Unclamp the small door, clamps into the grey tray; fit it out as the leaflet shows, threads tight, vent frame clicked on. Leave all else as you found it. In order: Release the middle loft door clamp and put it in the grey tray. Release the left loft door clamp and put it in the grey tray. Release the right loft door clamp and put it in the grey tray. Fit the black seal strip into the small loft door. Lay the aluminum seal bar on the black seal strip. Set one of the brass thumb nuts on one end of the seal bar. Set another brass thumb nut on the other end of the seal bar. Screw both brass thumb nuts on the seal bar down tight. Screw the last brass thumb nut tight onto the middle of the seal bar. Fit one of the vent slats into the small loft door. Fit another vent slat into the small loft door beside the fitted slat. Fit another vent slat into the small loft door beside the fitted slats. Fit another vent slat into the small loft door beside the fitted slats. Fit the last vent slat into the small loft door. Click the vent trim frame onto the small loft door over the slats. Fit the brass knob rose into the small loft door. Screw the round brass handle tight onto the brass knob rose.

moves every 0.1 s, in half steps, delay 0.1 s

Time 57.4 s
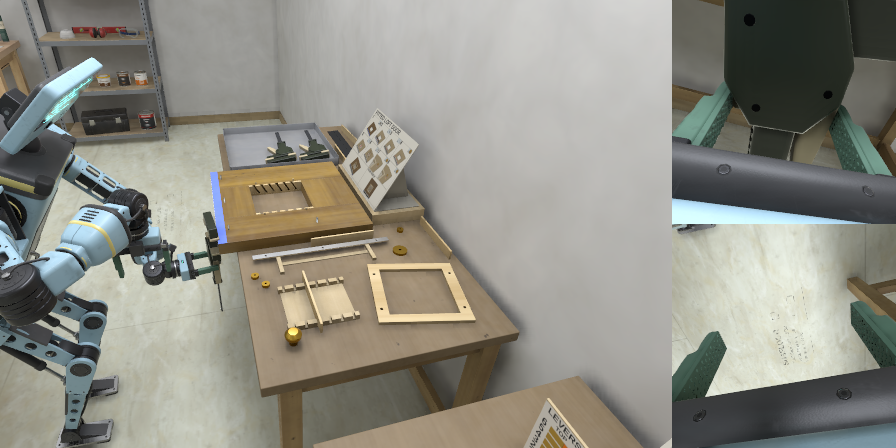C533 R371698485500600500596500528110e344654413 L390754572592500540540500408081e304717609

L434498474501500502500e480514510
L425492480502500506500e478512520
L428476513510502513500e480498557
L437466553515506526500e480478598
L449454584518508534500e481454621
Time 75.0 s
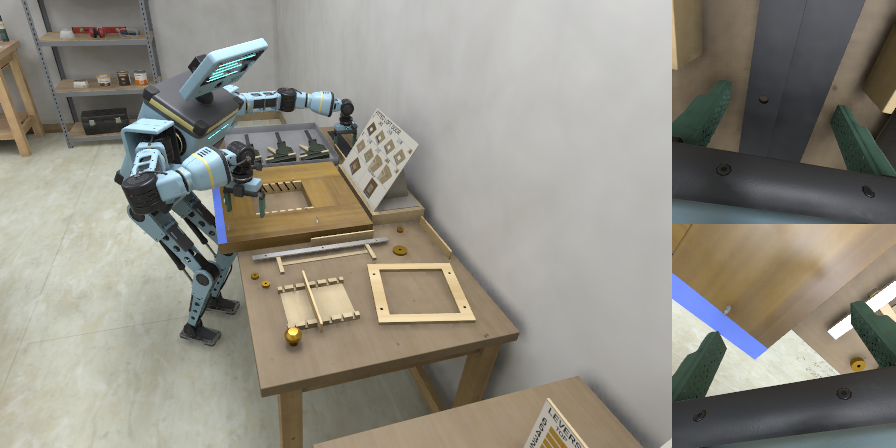C533 R426698566500600500597500475110e366653519 L515729791500600500404500472089e440662776

L500500500500500500460
L500500500500500500460
L500500500500500500460
L500500500500500500490
L500500500500500500490
L500500500500500500490
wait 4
R512500487500514500460 L500480500
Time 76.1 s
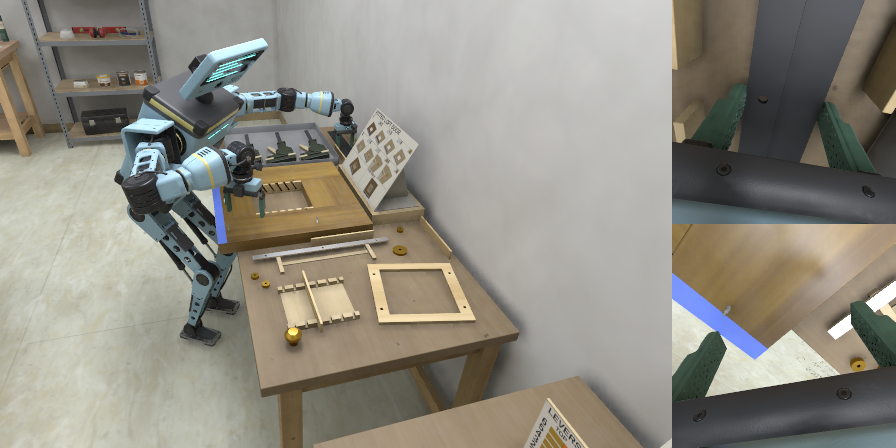C533 R426698566500600500597500475110e366653519 L515729791500600500404500472063e440662776

R524502469500532500460 L500456500
R542504447500554500460 L499434498
R555504431500572500460 L497422497500502500500
R564504423500580500467 L490420485500508500500
R566504421500584500500e526496507 L481428467498516501500
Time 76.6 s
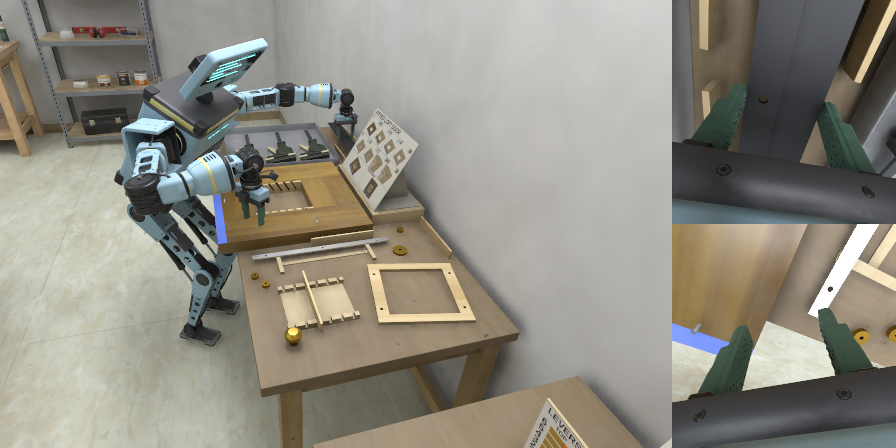C533 R436699553500600500575500434051e368654519 L515714790500600500404500474063e438657779

R561504425500580500500 L468454446500528500500e466482535
R557502431499572498500 L458480426500536500500e463488536
R558504430499574498500 L450492412498540501500e465492531
R564508423498580501500 L443498404499540503500
R566504422498582501500 L441494399498538501500
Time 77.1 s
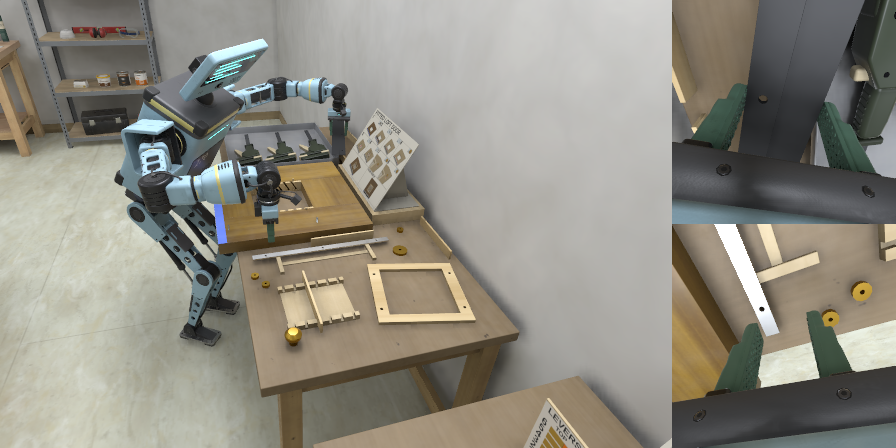C533 R453700533500600501511501401040e376653521 L504705772500600500400500504063e429653787

R563506426500580500500 L439498395498536501500
R552504436499566498500 L439496393498534501500
R536504456497546499500 L439496393501530502500
R520502475497526499500 L439496395501526502500
R509500490499510498500 L441496394499524503500e520490486
